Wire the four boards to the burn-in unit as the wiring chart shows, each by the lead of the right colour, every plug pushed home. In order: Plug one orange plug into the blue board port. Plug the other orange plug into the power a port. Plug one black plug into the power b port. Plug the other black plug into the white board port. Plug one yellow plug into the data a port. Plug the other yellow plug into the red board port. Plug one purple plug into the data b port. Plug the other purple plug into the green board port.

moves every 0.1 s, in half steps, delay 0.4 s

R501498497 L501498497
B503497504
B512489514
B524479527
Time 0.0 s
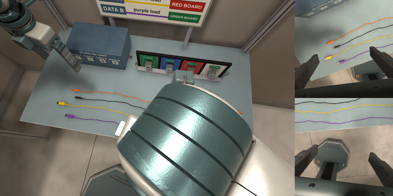C571 R505595249500600500592500461128e565550193 L420617323500600500592500461128e351580284

R508504502 B535471538
B541466544
B542465545
B539468542
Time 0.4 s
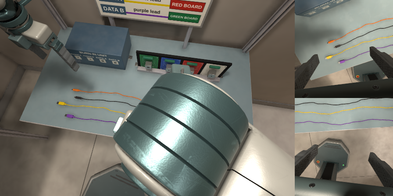C571 R505595253501600500593499464128e566550197 L417617324500600500593500464128e351580284

B532474536
B521482525
B509492512
hold
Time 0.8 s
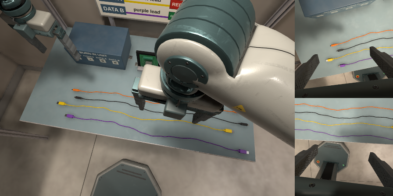C571 R512596275500600499597500476128e577551224 L416618334500600499597500477128e353581284

hold
hold
hold
hold
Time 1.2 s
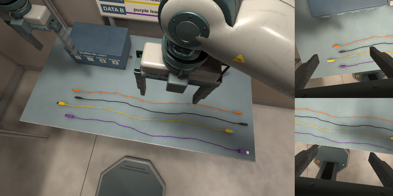C571 R512596283500600500598500483128e582550241 L413617337500600500598500483128e353580283

hold
hold
hold
hold
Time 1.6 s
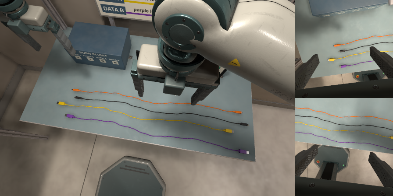C571 R511595283500600500598500483128e582550241 L412617337500600500598500483128e353580283

hold
hold
L501498497
hold
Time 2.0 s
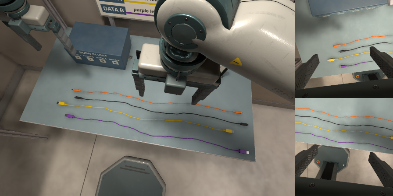C571 R511595283500600500598500483128e582550241 L412617336500600500598500483128e353580283

R505502497500502500497 L500502496500496500496
R515510499502506499500 L500510496502490499500e497500499
R536526504502516499493 L498522496503482501492e489496492
R561546508504526500500 L495536496504470500500e483494489
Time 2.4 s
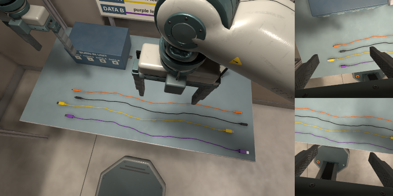C571 R511595283500600500598500483128e582550241 L412617337500600500598500483128e353580283

R586562513504536500491 L494546494506462499492e477500487
R601574515506542499500 L494552494506456499500e476510488
R608578515506546499492 L493554495506456499492e477518490
R610582516505546497500 L490556494507454501500
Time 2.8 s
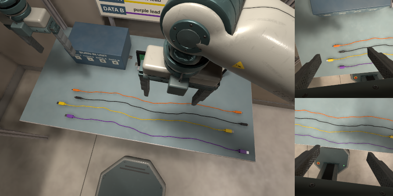C571 R514598284501600500597499478118e584551241 L412620336500600501599500489116e352580283

R610582516505546497491 L490558494505454502491
R613582517506548494500 L492558493505454502500
R612582515506548494492 L492558493505454502492
R612582515506548494500e548548459 L490556494505454502500
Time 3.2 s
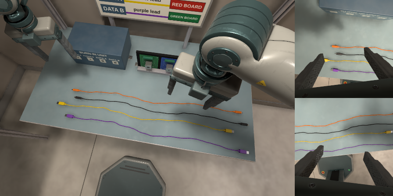C571 R530610286502600503589500455101e595558235 L411628336500600504599500513100e348581280

R612584515504546495491e543546461 L489556492505454502492
R612582515506546494500 L489556492506454503500
R612582515505548493492 L489556492506454503492
R612584515503548494500 L489558492506454503500
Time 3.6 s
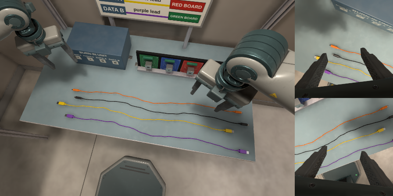C571 R549624289505600505574500433084e605568228 L409638335497600507592500539083e345585279

R610582516503548494491 L489558492505454504492
R612582515503546494500 L488556495505456504500
R611582514503546494492 L489558492505456504492
R611582514502548492500e511536492 L489556492505454504500
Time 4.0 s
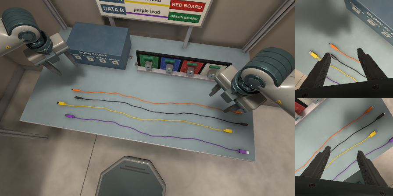C571 R567638292509599506554500416067e612575221 L407648334493599509579500562067e343589279

R611582514502548492491e509536495 L488556490505454504491
R611582514502548492500e504530503 L488556490503454505500
R609582513502546492493e503534505 L486558491503454505492e512520510
R604578513502544492500 L489558492503454505500
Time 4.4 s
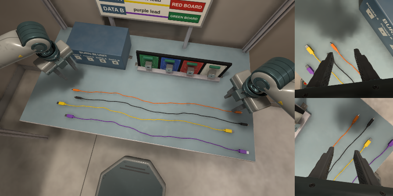C571 R585652295513599504529500404050e616583217 L406657334488599509560500580051e343593279

R593568509501540493497 L489552492503458505497
R572552507502530495500 L491542491502466504500
R546532505502520495500 L492530493502476504500
R522516504
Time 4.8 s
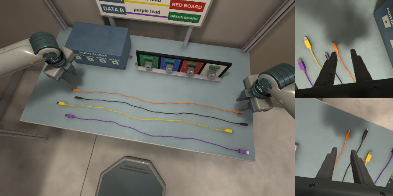C571 R604666297518598500503499400034e617589216 L404667333483598507537500593034e344597280

hold
R502500499 L499500498500498500500
hold
R499498498500500500500
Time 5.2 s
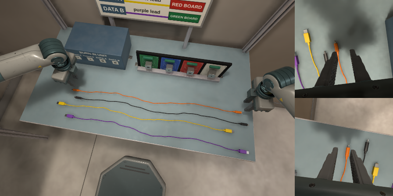C571 R615674299520598497486500401031e617593218 L403674332480598504519500598031e345600281

hold
hold
R498496496 L498498496
L498496496
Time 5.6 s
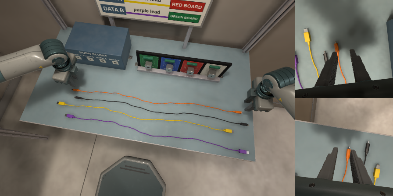C571 R616675299521598497485500401031e617594218 L402675332479598504518500598031e346600281

hold
hold
L498498496
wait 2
R494508494 L495506491
R487520489 L492514481500498500500
R478538480 L488530473499494498500
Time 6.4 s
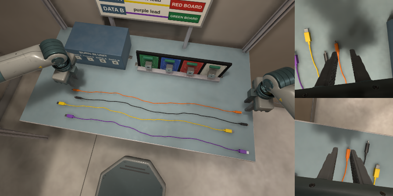C571 R616675299521598497485500401031e617594218 L402674331479598504518500598031e346600281

R474552477500498500500 L488542468
R478558480 L489550474500494500500
R486558487 L493550483
R494550494 L496546493500498500500
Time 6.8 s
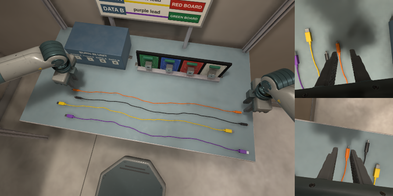C571 R615677298521598497485500401031e617594218 L402676330479598504517500598031e345600281

R498540496 L498538496
R499524498 L499522498
hold
hold
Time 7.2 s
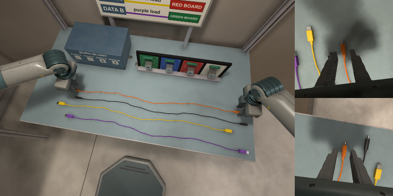C571 R612686295521598497486500401031e618598217 L400684326479598503514500599031e343604279

R499498498500500500469 L499500498500500500469
hold
hold
hold
